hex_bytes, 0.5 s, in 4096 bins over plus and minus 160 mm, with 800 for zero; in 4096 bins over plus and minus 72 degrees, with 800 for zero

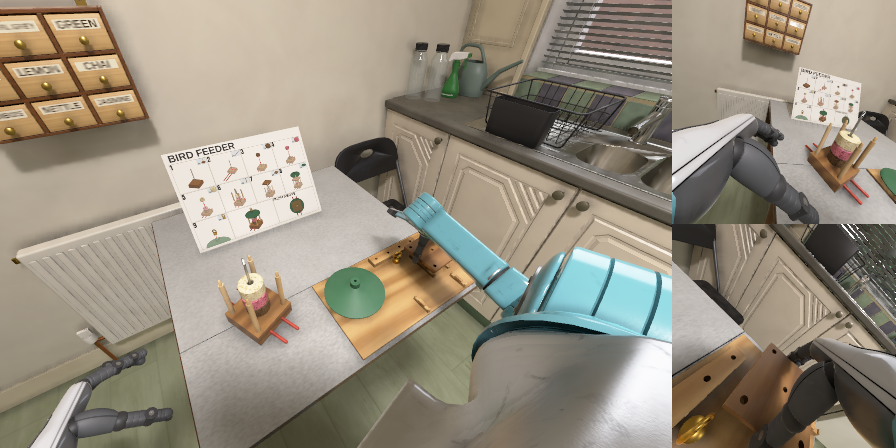R 268 563 544, 1 100 1, 81 -1 58, 96, tips 15 -14 121, 21 109 123, 4 108 123. L -294 474 165, 58 57 58, 71 0 -71, 96, tips 15 12 123, 21 -106 124, 4 -106 125. Base. Head -45 41. Camera 1369, 0 65 76, 100 0 0

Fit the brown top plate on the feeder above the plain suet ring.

9975FE4228018015E007C800800800800800800800800800800800800800800800000800800800800800800800800800800800800800800
